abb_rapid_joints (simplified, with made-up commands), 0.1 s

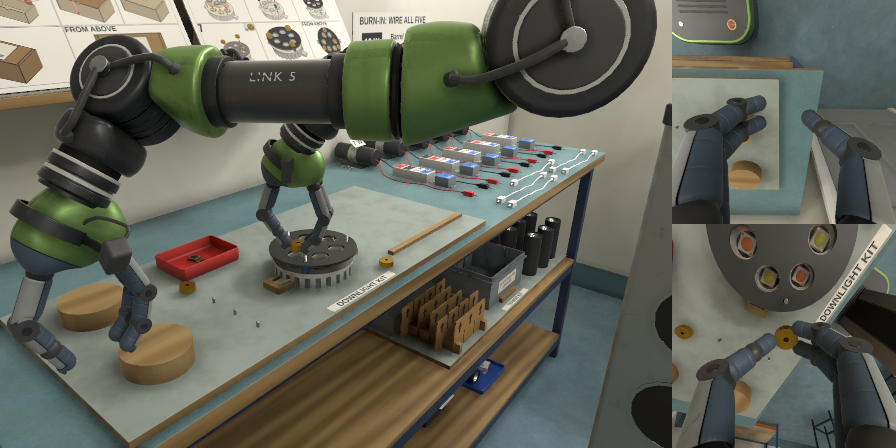R joints -47 -3 88 -12 -47 -161, 381 74 108, -1 -1 -100, -84 -54 2, 15, tips 0 -16 144, 12 16 146, -12 16 146. L joints 28 -19 106 -36 -68 -115, 313 414 134, 0 0 -100, 8 100 0, 36, tips 0 27 146, 12 -26 147, -12 -26 146. Torso joints 834. Base. Camera -129 582 425, 60 -71 -38, -76 -65 0
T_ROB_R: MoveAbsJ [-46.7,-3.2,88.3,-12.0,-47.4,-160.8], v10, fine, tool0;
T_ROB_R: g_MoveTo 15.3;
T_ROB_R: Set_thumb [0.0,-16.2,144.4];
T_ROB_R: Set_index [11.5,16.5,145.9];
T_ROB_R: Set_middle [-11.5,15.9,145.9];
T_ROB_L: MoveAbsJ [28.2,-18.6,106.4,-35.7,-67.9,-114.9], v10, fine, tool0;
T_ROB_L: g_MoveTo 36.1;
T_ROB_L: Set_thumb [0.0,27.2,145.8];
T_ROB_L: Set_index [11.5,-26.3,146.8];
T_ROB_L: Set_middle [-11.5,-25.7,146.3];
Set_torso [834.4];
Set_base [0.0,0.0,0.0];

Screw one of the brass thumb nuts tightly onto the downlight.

T_ROB_R: MoveAbsJ [-43.5,-4.5,90.2,-9.9,-47.6,-164.2], v200, fine, tool0;
T_ROB_R: g_MoveTo 0.8;
T_ROB_R: Set_thumb [0.0,-6.4,140.5];
T_ROB_R: Set_index [11.5,8.4,143.4];
T_ROB_R: Set_middle [-11.5,8.3,143.5];
T_ROB_L: Set_thumb [0.0,27.1,145.8];
T_ROB_L: Set_index [11.5,-25.5,146.3];
T_ROB_L: Set_middle [-11.5,-25.8,146.2];
Set_base [0.1,0.1,0.0];
